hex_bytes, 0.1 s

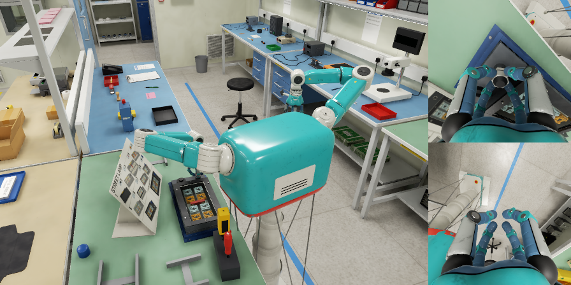R 396 761 1465, 0 100 0, 99 0 -11, 17, tips 0 -15 123, 16 0 123, 0 15 123, -15 0 123. L -112 999 1299, 1 100 0, 98 -1 19, 23, tips 0 19 122, 16 0 121, 0 -17 121, -17 0 122. Base. Camera 1071, -1 53 85, 100 3 0

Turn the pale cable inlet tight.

800800800800800800DDA8008008008008008008008008008008008008008008007FD7F5A4DEF5800800800800800800800800800800800800800800800
